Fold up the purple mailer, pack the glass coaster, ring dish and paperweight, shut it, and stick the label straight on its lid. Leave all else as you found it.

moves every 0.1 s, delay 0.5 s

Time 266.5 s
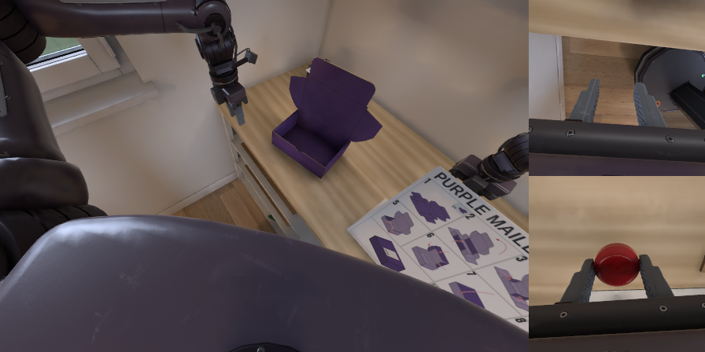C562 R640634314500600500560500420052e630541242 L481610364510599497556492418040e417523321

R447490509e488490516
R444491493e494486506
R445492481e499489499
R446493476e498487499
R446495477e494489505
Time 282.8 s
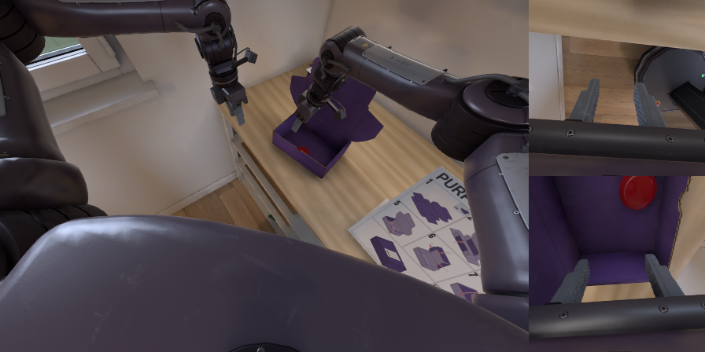C562 R536629375483597516434501424066e579544298 L481610364510599497556492418040e417523320

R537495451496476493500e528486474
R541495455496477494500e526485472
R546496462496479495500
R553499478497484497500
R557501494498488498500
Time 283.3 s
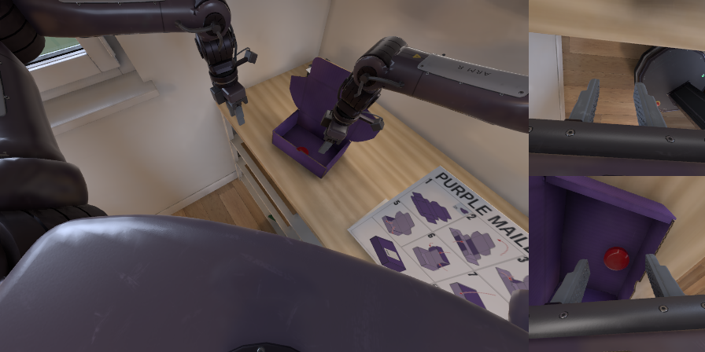C562 R554626351491599509469506405066e602537286 L481610364510599497556492418040e417523320

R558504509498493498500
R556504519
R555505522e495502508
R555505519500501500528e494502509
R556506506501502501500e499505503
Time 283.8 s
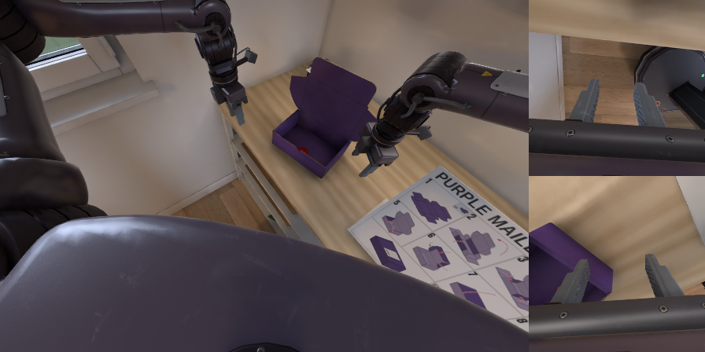C562 R578624330499600502510502400066e617532270 L481610364510599497556492418040e417523321

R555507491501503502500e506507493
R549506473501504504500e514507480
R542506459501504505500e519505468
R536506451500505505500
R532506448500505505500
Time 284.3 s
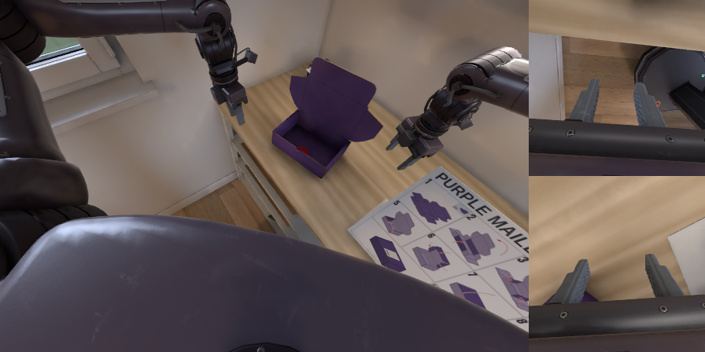C562 R610627339499600499515499401066e617533269 L481610364510599497556492418040e417523320

R530506448500505505500
R530506449500505505500
R530506449499505505500
R531505448499505505500
R530505448499504505500
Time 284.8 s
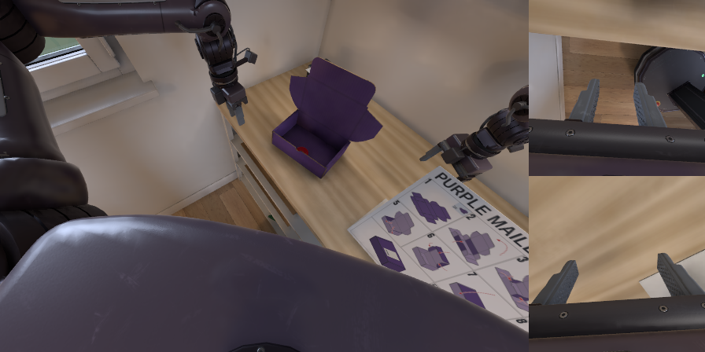C562 R636632323491600500508501400094e625536254 L481610364510599497556492418040e416523321

R528505448499504504500
R525503446500503503500
R521502444500502502500
R517501449
R513500456
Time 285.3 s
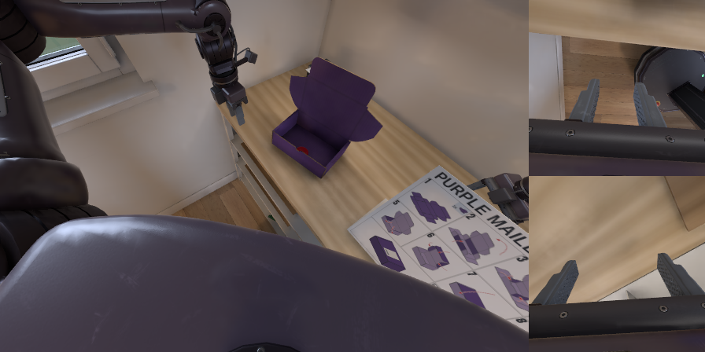C562 R653635295481598501499501400094e631540233 L481610364510599497556492418040e417523321

R509500467
R506499477
R502499488
hold
hold
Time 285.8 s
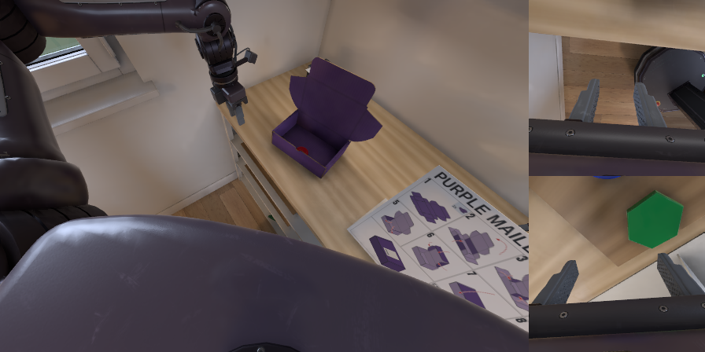C562 R667638266476597502494501400094e631545218 L481610365510599497556492418040e416523321

hold
hold
hold
R497498499
hold
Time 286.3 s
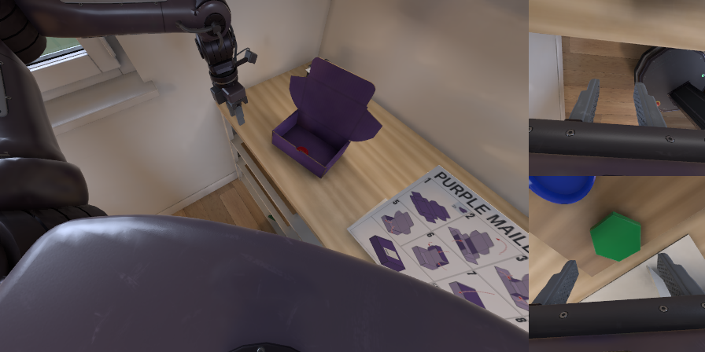C562 R670638255476597502494500400094e630546213 L481610365510599497556492418040e417523321

hold
R499508500
R499517499500499500500
R499522499
R500523499500499500500
R499519499
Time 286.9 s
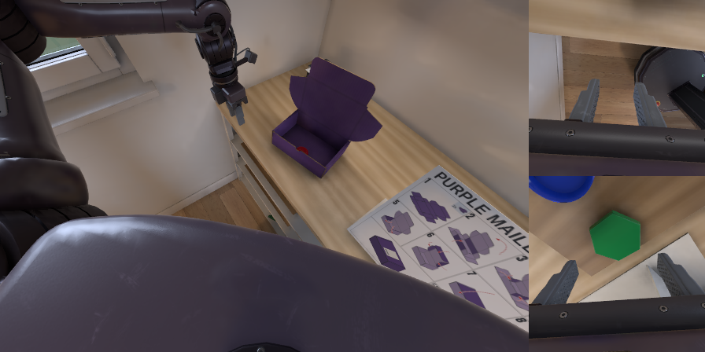C562 R670638255476597502494500400094e630546212 L481610365510599497556492418040e417523321

R498513499500500500472
R499506499
R499501499
hold
hold
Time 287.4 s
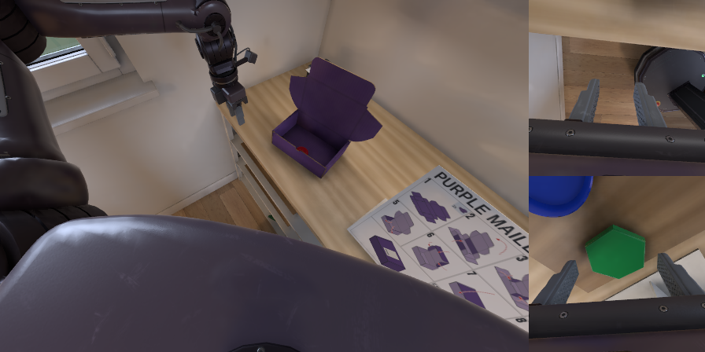C562 R670649255475597501495500400094e631546217 L481610365510599497556492418040e417523321

R499499499
hold
R499499499500500499496
hold
hold
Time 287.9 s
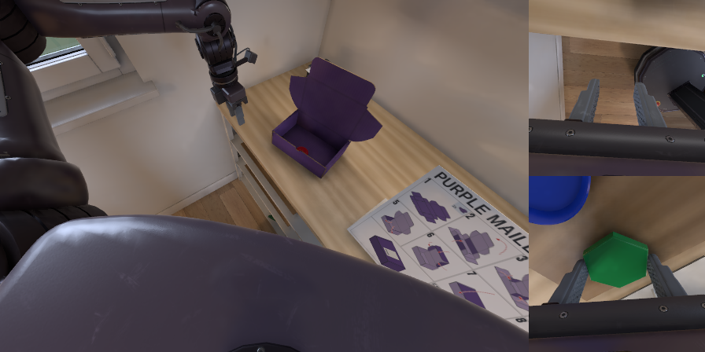C562 R670652255475597501495500400069e631547219 L481610365510599497556492418040e417523321

R499484501
R499469505
R492467522
R485474540
R481483552500499500500
R478490554
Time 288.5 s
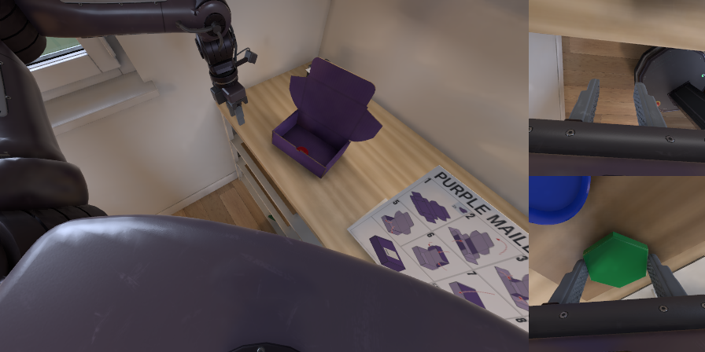C562 R670651255476597501495499400069e631547218 L481610365510599497556492418040e417523321

R474493553500498498500
R471492552501497496500
R469491549501497496500
R468491548501496495500
R467492550501495495500
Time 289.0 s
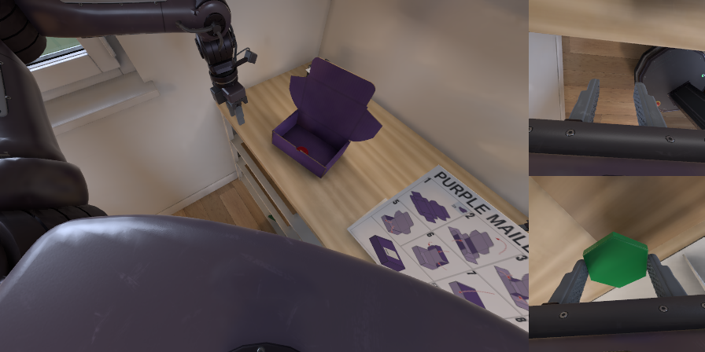C562 R664638274476597501496500400069e631544222 L481610365510599497556492418040e417523321

R467492550501495495500e491492540
R468492549501496495500
R468491549501496494500
R467492547500495494500
R464491546501495495500
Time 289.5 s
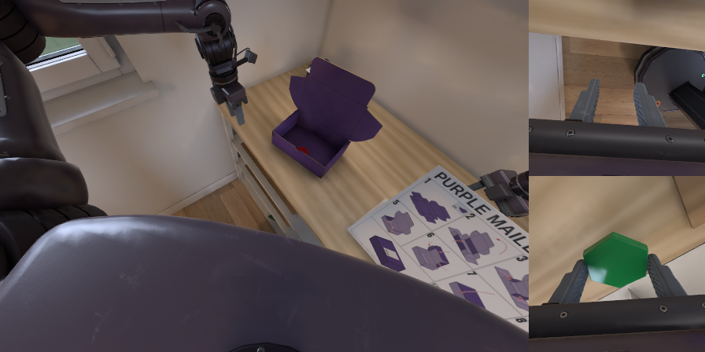C562 R648634302484599500502501400069e631542236 L481610365510599497556492418040e416523321

R457491538501496495500
R451491527500497496500
R446491509500498497500e488494517
R443491493500498498500e495493506
R444492481e498488500
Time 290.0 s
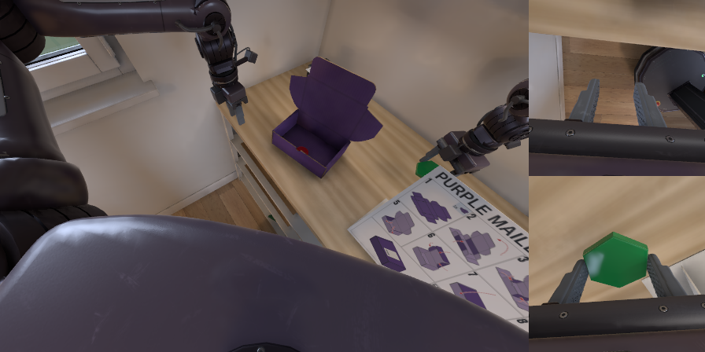C562 R631630330494600500511500401069e624538258 L481609364510599497556492418040e417523321

R446493476e498486499
R445494478500502501500e496490503
R444495485501505502500
R444497500501510503500
R446500515502515504500
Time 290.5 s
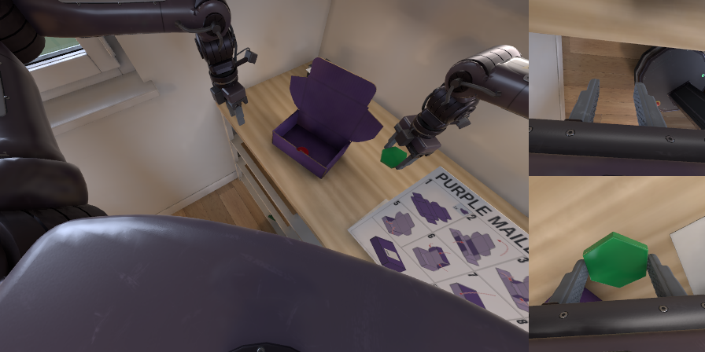C562 R602626337501600500516500401069e618535268 L481610364510599497556492418040e417523320

R452502530503520505500
R458502540503522506500
R462503545503523506500e466509531
R464503546503523506500
R465503546502523507500
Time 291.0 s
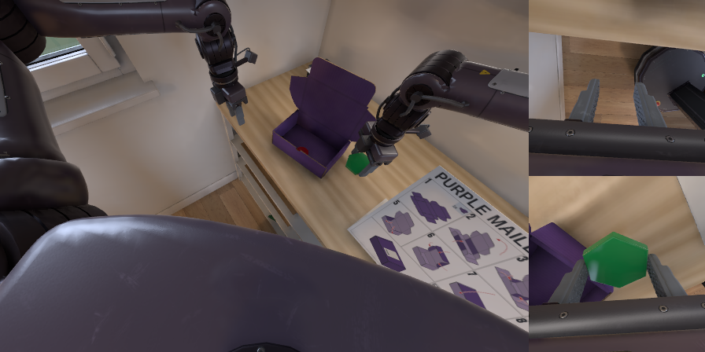C562 R572624332498600502505502400069e615532272 L481610364510599497556492418040e417523321

R466503545502523507500
R470503542502521507500
R474502536502517506500
R481501526501513504500
R488499517501509503500
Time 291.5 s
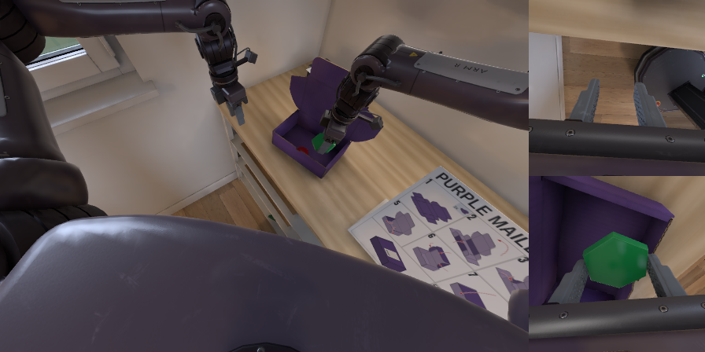C562 R549626356489599509462504408069e599537288 L481610364510599497556492418040e417523320

R495499508501505502500
hold
hold
hold
hold
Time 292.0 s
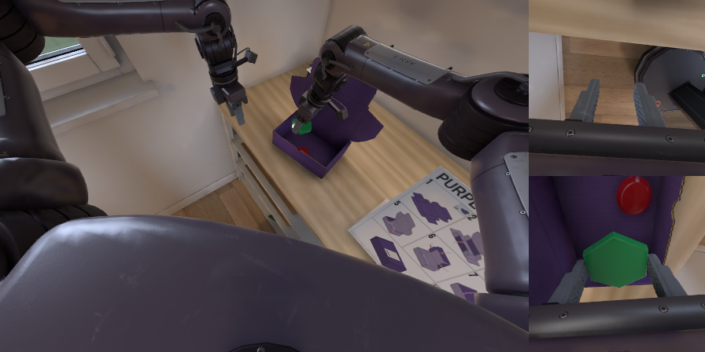C562 R535628375483597515434500425069e578544298 L481610364510599497556492418040e417523320

hold
hold
R503499498
hold
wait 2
R502510498
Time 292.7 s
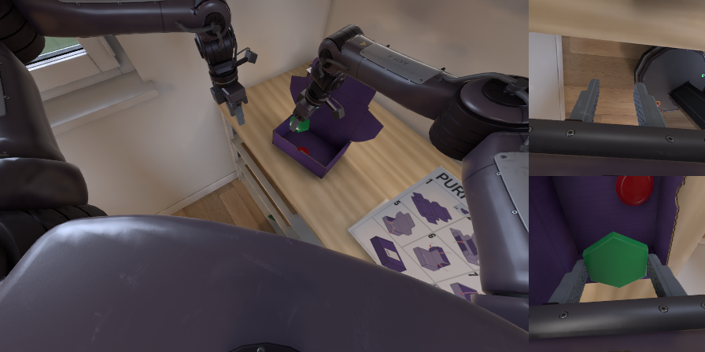C562 R534628377482597516432500427069e576545299 L481610364510599497556492418040e417523320

R503522499
R503532500
R503537501
R503536499
R502529498
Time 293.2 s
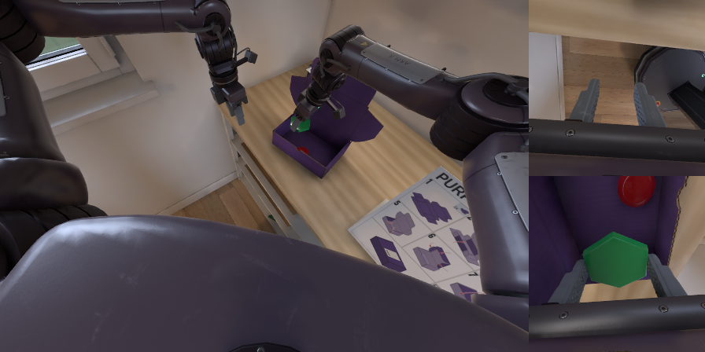C562 R534629377482597516432500427069e576545299 L481610364510599497556492418040e417523320

R501519498
R501512497501500500512
R500506497
hold
hold
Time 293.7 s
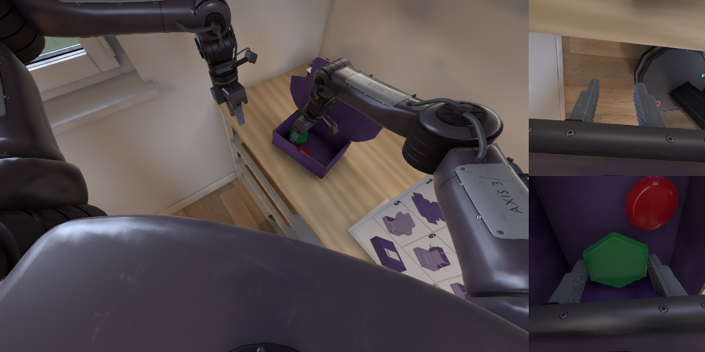C562 R536648378482597516432499427069e571555299 L481610364510599497556492418040e417523320

hold
hold
hold
hold
hold
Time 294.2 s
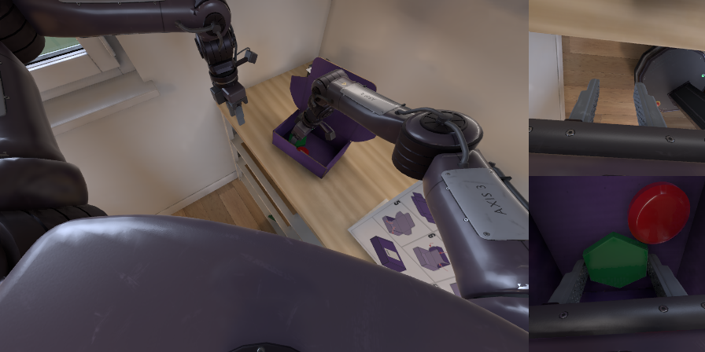C562 R536653378482597516432500427076e569559299 L481610364510599497556492418040e417523320

hold
R500483497
R500465496e510479503
R500451495e513470502
R502445491500498499500
R512452478499492497500
R523466464499485495500
R532482454499479493500
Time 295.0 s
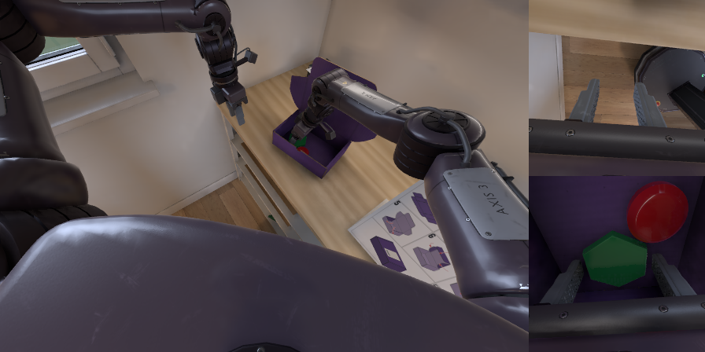C562 R535650378482597517432500427081e570558299 L481610364510599497556492418040e417523320

R537493449498476493500
R538499448498476493500
R538500448497476493500e533487475
R538500449496475493500
R539500451496476494500e526484473
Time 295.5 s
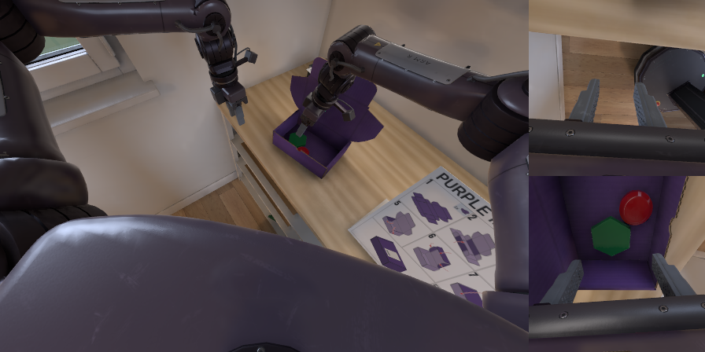C562 R540626369485598515441503419081e586541295 L481610364510599497556492418040e417523320

R546501458496478495500e523483472
R553501470497480495500e520489473
R557503488497486497500e514497481
R559505505498492498500e507499490
R558506517499496499500e502505499
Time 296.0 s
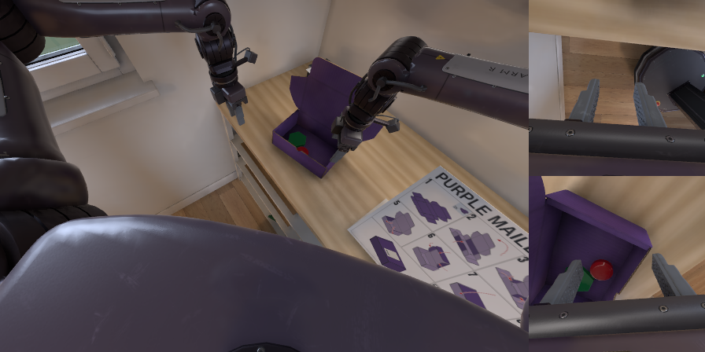C562 R560624342494600506484505401081e607534281 L481610364510599497556492418040e417523321

R556505522500499499525e498511507
R556505520500502499500e495509510
R557505514500504500500e494506510
R558506500500507500500
R557506485501509499500
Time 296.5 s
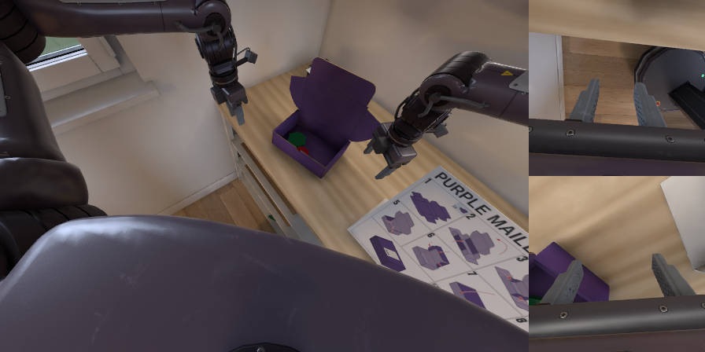C562 R589625332500600500515501401081e617529268 L481610365510599497556492418040e417523321

R553506471501512499500
R548506462500515500500
R545505458500516500500
R543505456500515499500
R542506457500515499500
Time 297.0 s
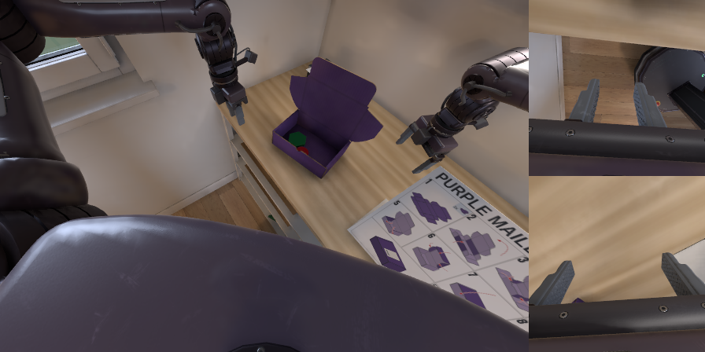C562 R621629339499600499510499401106e617533269 L481610364510599497556492418040e417523320

R543506457500515500500
R543505456500515500500
R542505456500515499500
R542505456500515499500
R542504456500514500500
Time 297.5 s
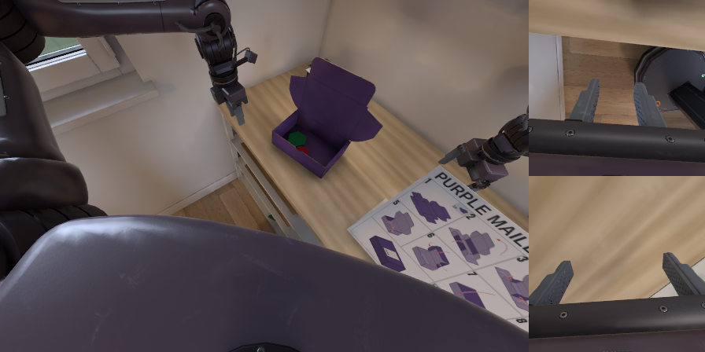C562 R648632319500600500483500401106e626536253 L481610364510599497556492418040e416523321

R540503454500510500500
R536503453500506499500
R531502455500504499500
R525500461
R518499470
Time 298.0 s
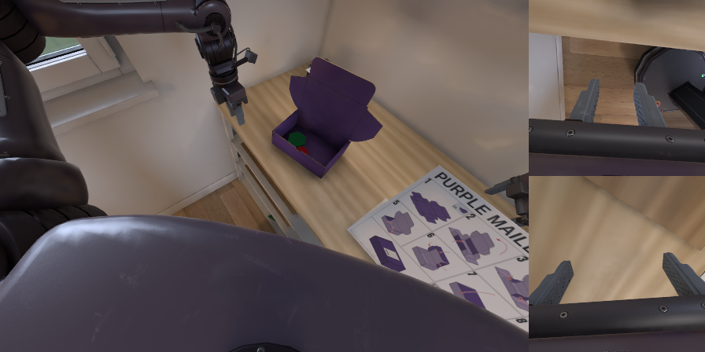C562 R673636296500600500456500410106e630541239 L481610364510599497556492418040e416523321

R512500479e498509505
R505499490
hold
hold
hold
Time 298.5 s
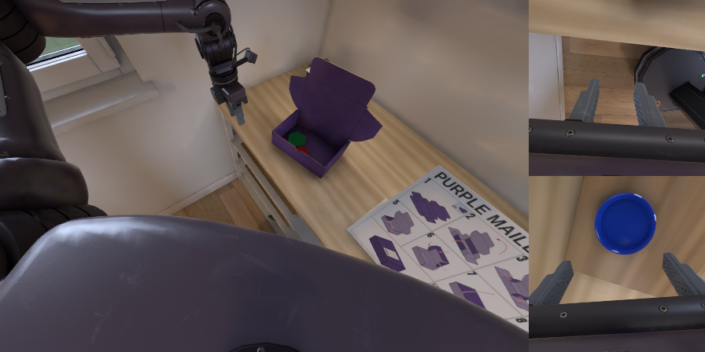C562 R692638271500600500445500416106e631544234 L481610365510599497556492418040e416523321

hold
hold
R497499499
R496499500
hold
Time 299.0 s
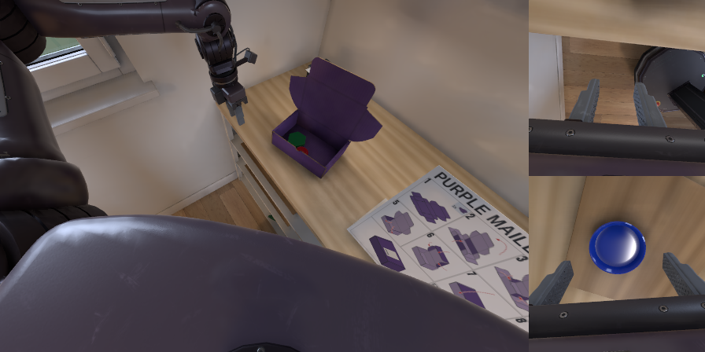C562 R696638266500600500445500416106e631546234 L481610365510599497556492418040e416523321

hold
R498500499
R498507498
R499516498
R499522498
R499523499
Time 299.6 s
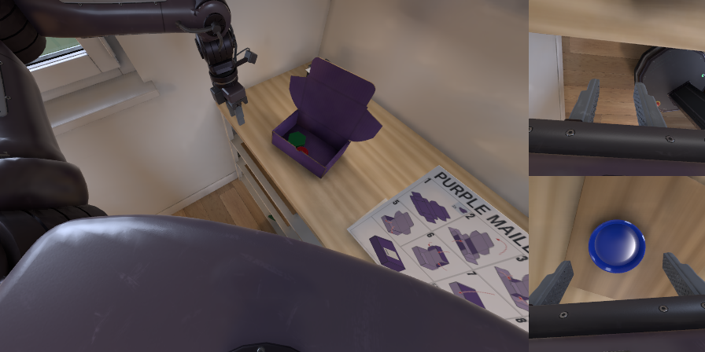C562 R695638266500600500445500416106e631546234 L481610365510599497556492418040e416523321

R499519499
R498513499500499500472
R498506499
hold
hold
